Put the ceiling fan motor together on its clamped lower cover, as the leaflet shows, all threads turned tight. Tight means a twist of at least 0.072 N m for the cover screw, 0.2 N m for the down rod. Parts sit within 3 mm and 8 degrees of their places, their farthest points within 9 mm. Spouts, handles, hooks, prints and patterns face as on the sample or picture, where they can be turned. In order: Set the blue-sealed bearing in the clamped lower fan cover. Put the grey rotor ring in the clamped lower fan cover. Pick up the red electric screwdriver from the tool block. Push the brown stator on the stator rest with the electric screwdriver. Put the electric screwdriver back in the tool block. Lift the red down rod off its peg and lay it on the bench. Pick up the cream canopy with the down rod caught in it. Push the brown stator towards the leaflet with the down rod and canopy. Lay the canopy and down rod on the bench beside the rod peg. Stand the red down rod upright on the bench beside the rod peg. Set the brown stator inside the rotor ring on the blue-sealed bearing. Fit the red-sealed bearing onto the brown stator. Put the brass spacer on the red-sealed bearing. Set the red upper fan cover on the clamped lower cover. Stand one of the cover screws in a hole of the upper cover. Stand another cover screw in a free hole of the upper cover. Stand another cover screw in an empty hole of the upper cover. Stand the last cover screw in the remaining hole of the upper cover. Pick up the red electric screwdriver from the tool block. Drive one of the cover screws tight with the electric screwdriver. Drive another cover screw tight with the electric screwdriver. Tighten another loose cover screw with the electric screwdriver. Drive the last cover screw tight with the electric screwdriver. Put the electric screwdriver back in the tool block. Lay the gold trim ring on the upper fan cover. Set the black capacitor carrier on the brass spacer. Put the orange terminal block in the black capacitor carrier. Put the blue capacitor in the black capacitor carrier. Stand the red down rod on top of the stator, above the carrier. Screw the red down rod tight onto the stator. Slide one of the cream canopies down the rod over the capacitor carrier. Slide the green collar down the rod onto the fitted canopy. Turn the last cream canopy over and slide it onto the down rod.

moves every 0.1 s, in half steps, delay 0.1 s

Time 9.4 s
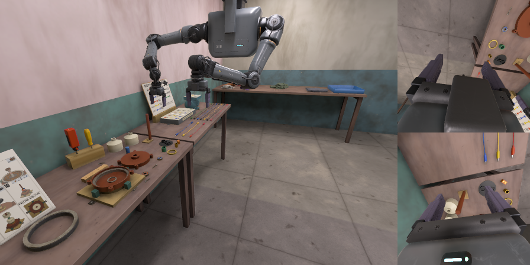C522 R423578581496599516591511459094e416471631 L497560491500600500407500538094e573532529

hold
B500500502
B499499508
B498497517
B497496526
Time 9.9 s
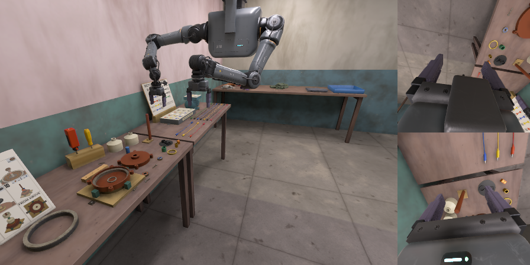C522 R423578578495599516592511462094e415471628 L499560490500600500406500535094e574532530

B496494534
B496493542
B495492549
B495491555
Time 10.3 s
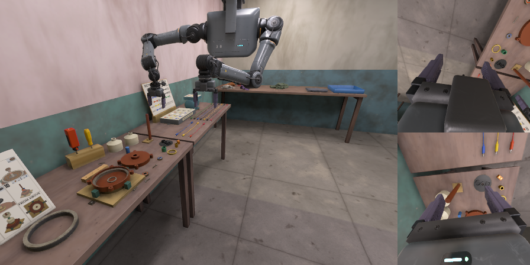C522 R423578564493599515596511473094e409471613 L510560486500600500403500524094e579532535

B494490561
B493490566
B493489571
B493488575
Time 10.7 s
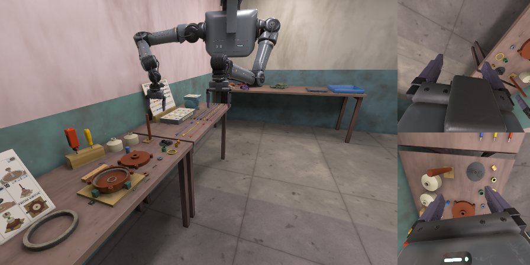C522 R428578542490599513599511493094e404471587 L528560483500600500400500503094e587532545

B492487577
B492487579
B492487580
B492487581
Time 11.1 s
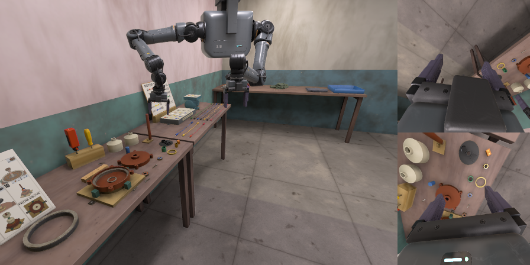C522 R439578518487599511598511517094e405471555 L551560484500600500402500479094e592532559

B492487580
B493487579
B493487576
B493488572
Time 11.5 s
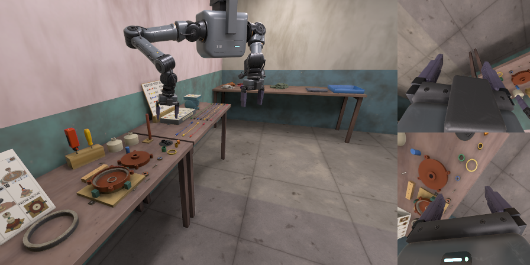C522 R456578496485599507591511540094e414471525 L572560491500600500410500456094e595532573

B493489568
B494490562
B494491557
B495492551
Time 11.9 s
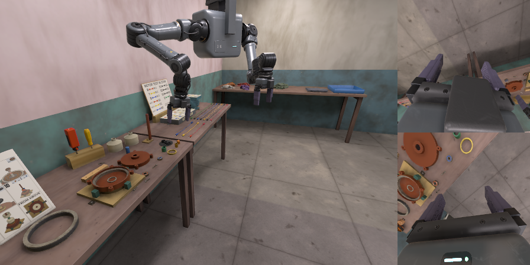C522 R473578482484599504581511557094e426471502 L588560500500600500420500439094e594532585

B495493544
B496494536
B498496528
B500497520
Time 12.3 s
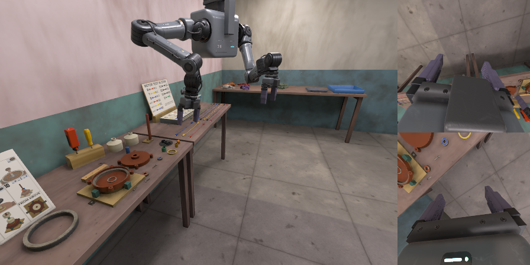C522 R484578476484599502574511566094e435471490 L596560507500600500428500431094e592532592

B500499512
hold
hold
hold
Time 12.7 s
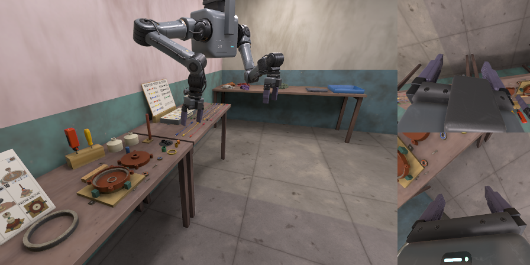C522 R487578475484599502573510568094e438471488 L598560508500600500429500429094e592532593

hold
hold
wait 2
L500504500
R500498500e501494496 L500508500e500508500
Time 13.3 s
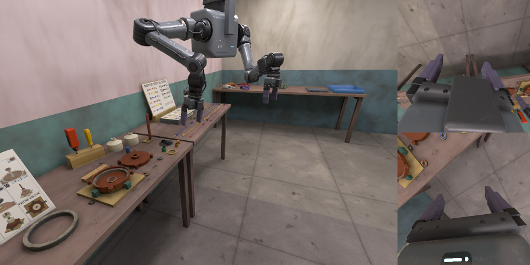C522 R487578475484599502573510568094e438471488 L598560508500600500429500429094e592532593

Re504490495 L500512500e500512500
Re504488493 L500512500e500516500
Re506486494 L500514500e500518500
Re507484492 L500520500e500520500
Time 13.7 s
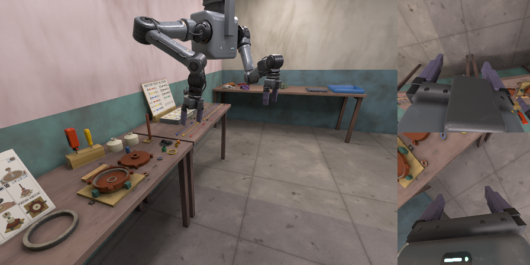C522 R487578475484599502573511568094e439469487 L598563508500600500429500429094e592536593

Re509482492 L500524500e500522500
Re511480491 L500526500e500526500
Re513478494 L500528500e500530500
Re512480495 L500530500e500532500
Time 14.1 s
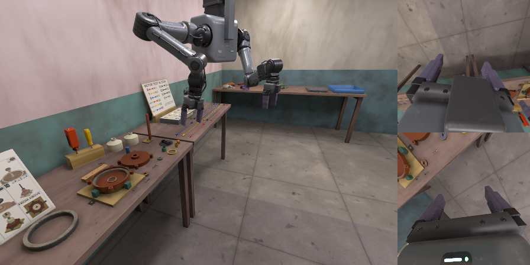C522 R487578475484599502573511568094e441465485 L598569508500600500429500429094e592541593

Re511482497 L500532500e500534500
Re510484501 L500534500e502536501
Re509488505 L500538500e502538501
Re508490507 L500540500e500540500
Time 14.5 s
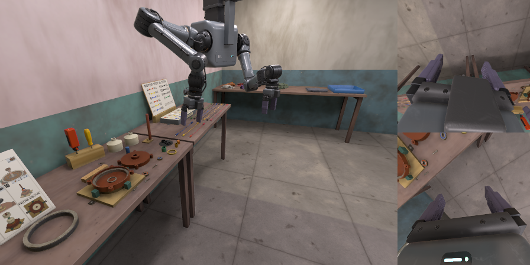C522 R487578475484599502573511568094e443461485 L598577508500600500429500429094e592549593

Re507494511 L500540500e500540500
Re505496512 L500542500e500540500
Re504498514 L500542500e500540500
Re501502515 L500544500e499542502
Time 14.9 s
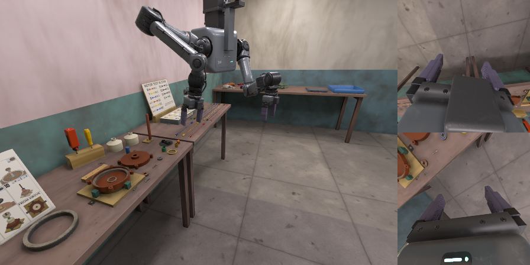C522 R487578475484599502573511568094e444460488 L598586508500600500429500429094e592558593

Re501504517 L500546500e499542502
Re500504519 L500546500e499542502
Re500506519 L500544500e499542502
Re500508521 L500542500e500542500
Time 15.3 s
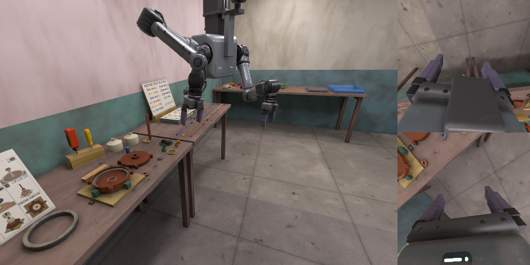C522 R487578475484599502573511568094e445461492 L598596508500600500429500429094e592568593

Re499510523 L500544500e500542500
Re499512523 L500542500e500542500
Re499512523 L500542500e500542500
Re498514525 L500542500e500542500
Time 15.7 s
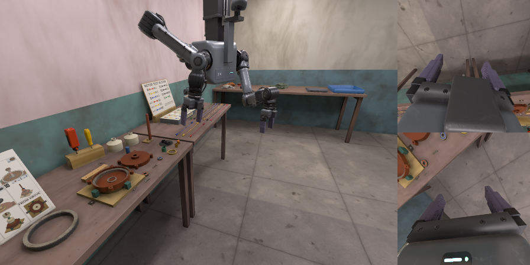C522 R487578475484599502573511568094e444464497 L598606508500600500429500429094e592577593

Re497516524 L500540500e500542500
Re497516524 L500538500e500540500
Re499516523 L500538500e500540500
Re499518523 L500536500e501540498
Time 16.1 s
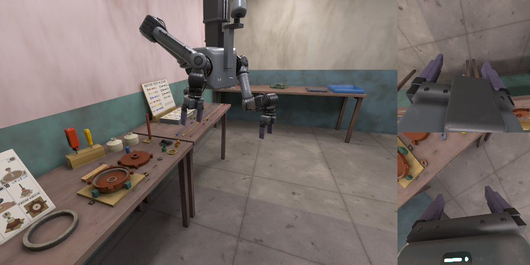C522 R487577475484599502573511568094e444467502 L598615508500600500429500429094e592586593

Re498518525 L500534500e503540499
Re498518525 L500530500e503538499
Re500518519 L500528500e501532498
Re500514515 L500526500e500526500
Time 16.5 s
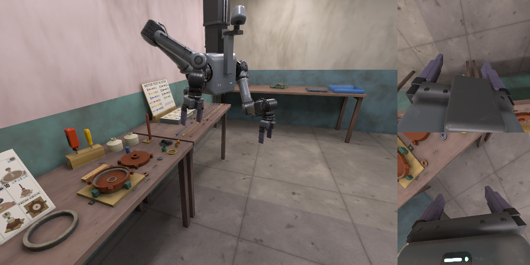C522 R487577475484599502573511568094e443471507 L598622508500600500429500429094e592594593

Re500512513 L500524500e500522500
R500502500e501512511 L500522500e500520500
Re499510508 L500518500e500518500
L500514500e500514500
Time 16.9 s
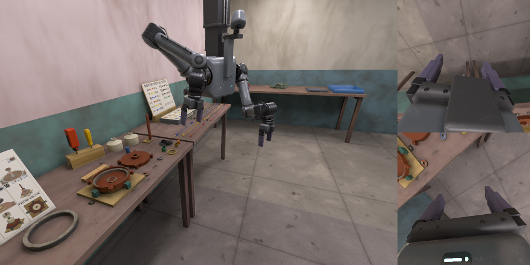C522 R487578475484599502573510568094e443473510 L598626508500600500429500429094e592599593

L500510500e500510500
R500502500 L500508500e500508500
hold
hold
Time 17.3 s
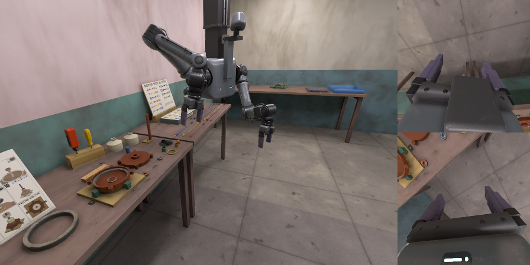C522 R487578475484599502573510568094e443475511 L598628508500600500429500429094e593601593

hold
R498502499
R496506499
R492512498501498498500
R488520498503498497500e495502503
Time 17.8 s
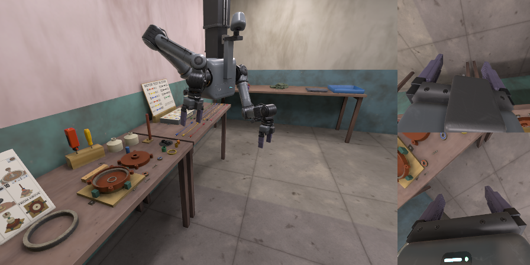C522 R486579474484599502572510568094e443475511 L598628508500600500429500429094e593601593

R482528498504498495500e494502505
R475534498504496493500e490506505
R471540499503496490500e487508508
R466548500503496490500e485510508
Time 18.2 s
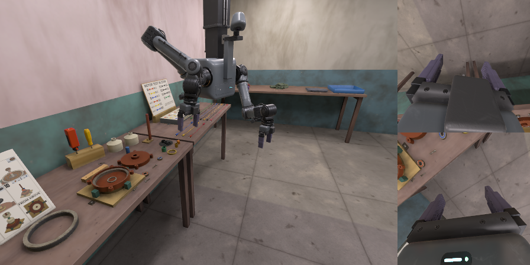C522 R481586474490599505571504570094e441476512 L598628508500600500429500429094e592601593

R460552502502496492500e483512507
R454556506501496490500e482512509
R448558511501496490500
R443558513499496491500
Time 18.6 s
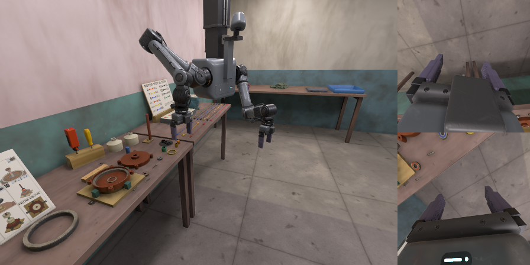C522 R471599476497600507569497573094e437479514 L598628508500600500429500429094e592601593

R440560517498498493500
R436558522497500495500
R435556527497498495500
R435552532495498496500
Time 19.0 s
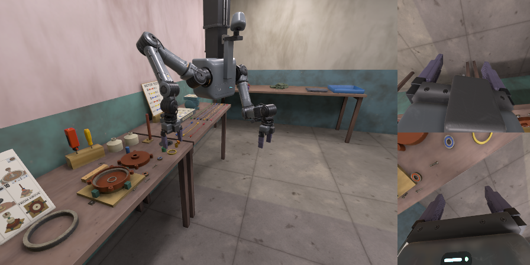C522 R457612480502600505567495574094e432482516 L598628508500600500429500429094e592601593

R437548534
R440544538496500501500
R444538537e482512515
R449532534497500501500e484512516
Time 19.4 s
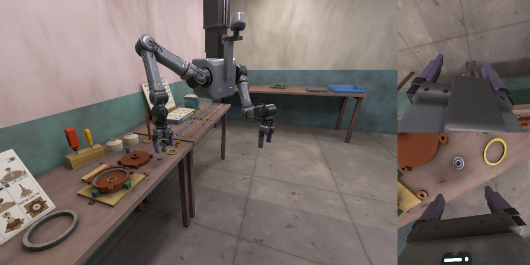C522 R444622488502600502567497574094e429485519 L598628508500600500429500429094e592601593

R458526533497500503500e488508511
R466520529
R474514521
R483510514499500502500
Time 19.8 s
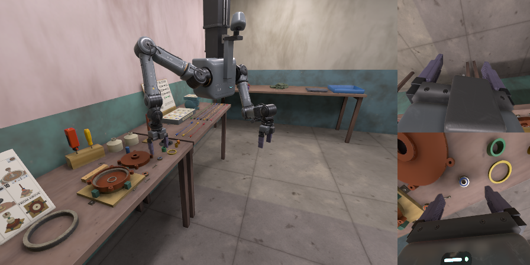C522 R436626494501600501567499574094e427486521 L598628508500600500429500429094e592600593

hold
hold
R500500500
hold
hold
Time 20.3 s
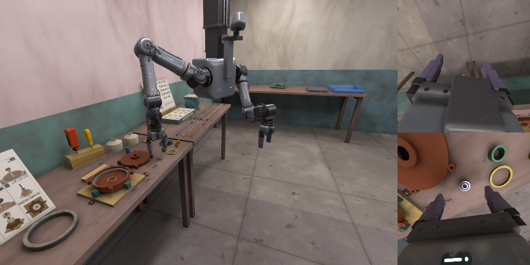C522 R435627495500600500567500574094e427486521 L598628508500600500429500429094e592600593

R502508501500500500460
R504520501500500500460
R504530501500500500460
R504536501
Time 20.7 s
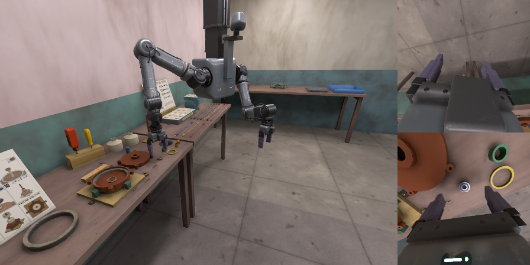C522 R435631495500600500567500574094e426490519 L598628508500600500429500429094e592600593

R504538501
R500538500498500499464
R500532500
R500524500
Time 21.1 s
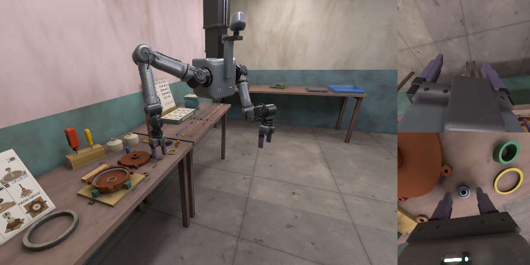C522 R436639496500600500567500574050e425496514 L598628508500600500429500429094e592600593

R500512500
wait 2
R500500500500500500460
R500500500500500500460
R500500500500500500460
hold
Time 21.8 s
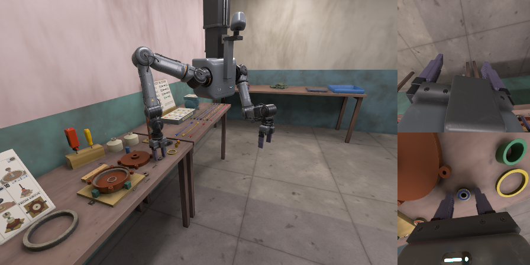C522 R436641496500600500567500574050e425498513 L598628508500600500429500429094e592600593

hold
R500500500500500500461
hold
hold
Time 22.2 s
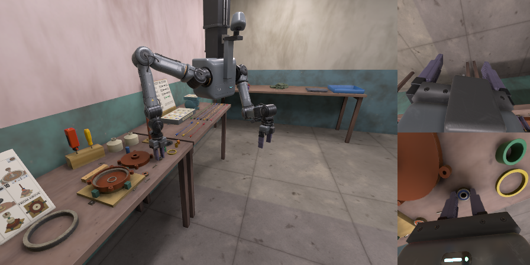C522 R436641496500600500567500574031e425498513 L598628508500600500429500429094e592600593

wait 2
R500484500
R497468495500498500500
R479460472500486500500
R459460445500472500500
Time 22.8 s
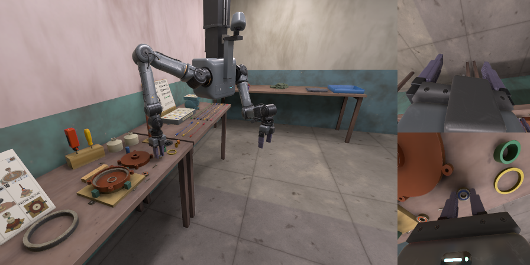C522 R434635493500600500564500577031e426493516 L598628508500600500429500429094e592600593

R448466427500466500500e508488501
R443472421500466500500e507500490
R443476421500466500500e508504482 L500500500
R443476421499466502500
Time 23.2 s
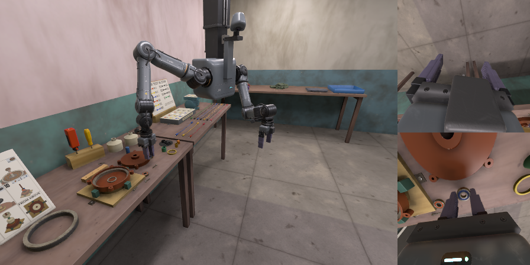C522 R422628477501600500541500591031e428492514 L598628508500600500429500429094e593601593

R443476421499466502500
R443476421499466502500
R443478421500466500500
R441476420500466500500
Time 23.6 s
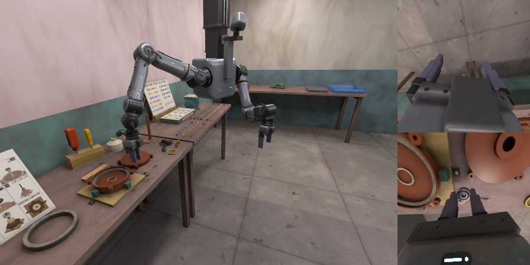C522 R409623459500600500516500599031e430495507 L598628508500600500429500429094e592601593

R441476420497466501500
R443476421497466501500
R443478423500466500500
R444486425500466500500
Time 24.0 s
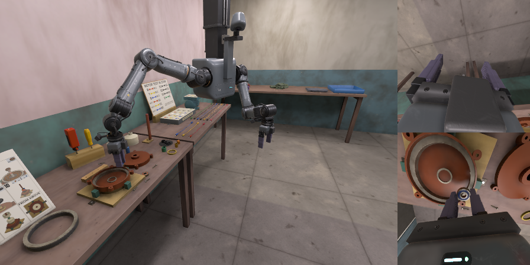C522 R396618442501600500490500599031e433504498 L598628508500600500429500429094e592601593

R457520442499466502500
R475554465499468502500
R490552486497480501500
R497528497497492501500
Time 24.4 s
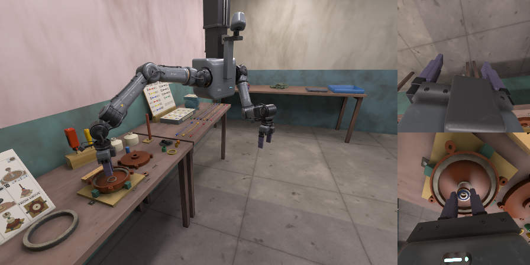C522 R390625433501600500468500595031e435519491 L598628508500600500429500429094e592601593

R497510497
R499504497500498500500
hold
hold
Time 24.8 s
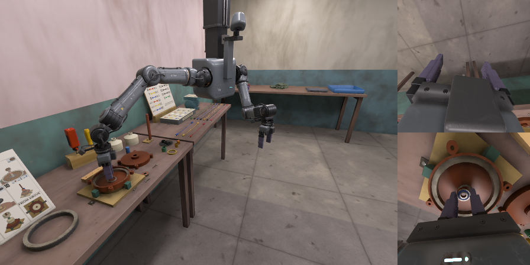C522 R390627433500600500466500594031e435520491 L598628508500600500429500429094e592601593

R500500500
hold
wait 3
R505502506
R508504509
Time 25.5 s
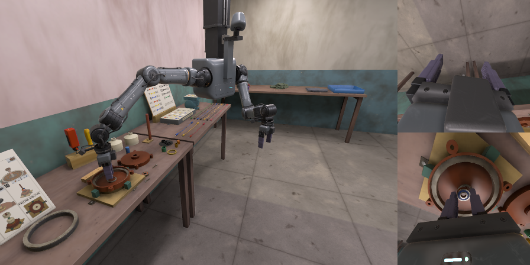C522 R390627434500600500466500594031e435519491 L598628508500600500429500429094e592601593

R506508506
R503512503
R500516500
R498520499
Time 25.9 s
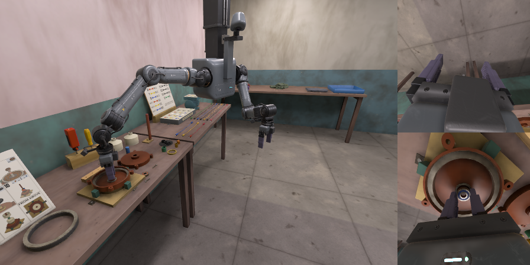C522 R391629434500600500466500594031e435520491 L598628508500600500429500429094e592601593

R500518500
R500514500
hold
hold
R502516501
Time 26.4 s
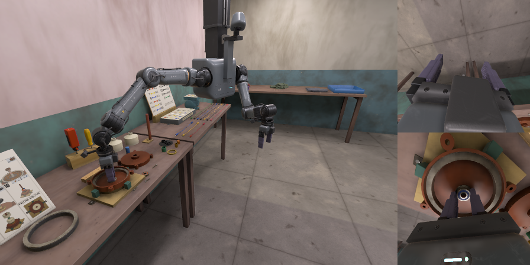C522 R391631434500600500466500594031e435522491 L598628508500600500429500429094e592601593

R503520503
R505526504
R506530506
R508534509
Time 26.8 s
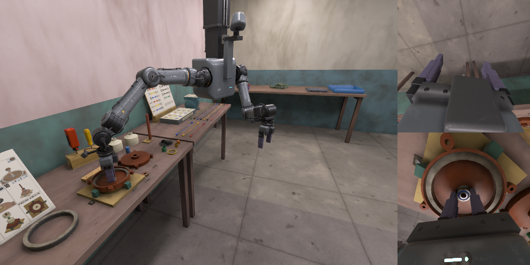C522 R391631434500600500467500594031e435522491 L598628508500600500429500429094e592601593

R510534509
R510536509
R512538510
R512540510
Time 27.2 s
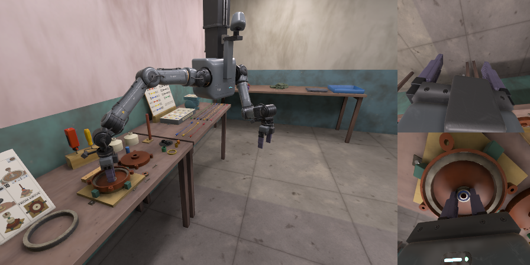C522 R390632434500600500467500594031e434522491 L597628507500600500429500429094e592601593

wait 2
R510538509
R506532506
R505526504
R503520503
R502514501
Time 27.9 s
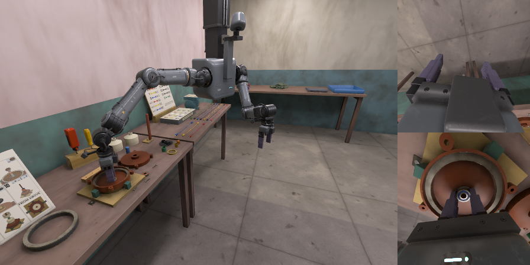C522 R390632434500600500467500594031e435523491 L598628508500600500429500429094e592601593

R502508501
R502506501
hold
R502506501500500500500
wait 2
R502500501
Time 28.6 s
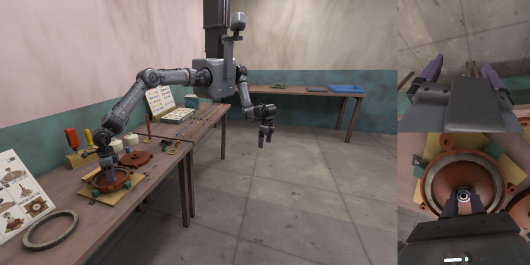C522 R391632434500600500466500594031e435523491 L598628508500600500429500429094e592601593

R502498501500500500514
hold
hold
hold
R500498500
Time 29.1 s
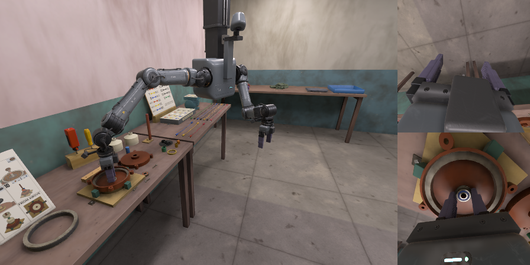C522 R391631434500600500466500594045e435522491 L598628508500600500429500429094e592601593

hold
R500498500
R500490500
R500482500
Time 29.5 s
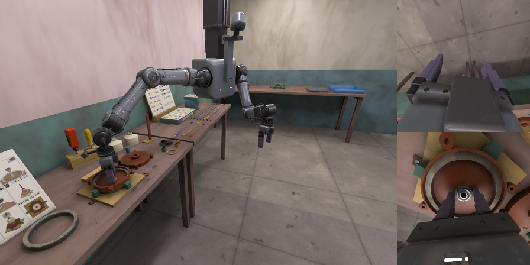C522 R391631434500600500466500594045e435521491 L598628508500600500429500429094e593601593

R498486499
hold
hold
hold
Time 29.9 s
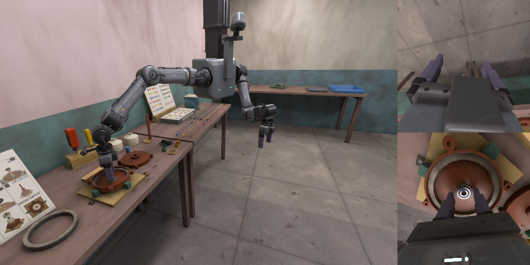C522 R391628434500600500466500594045e435520491 L598628508500600500429500429094e592601593

R500500500
R500498500 L500504500
Re500500500 L500508500e500508500
L500510500e500512500
Re501502503 L500512500e500514500
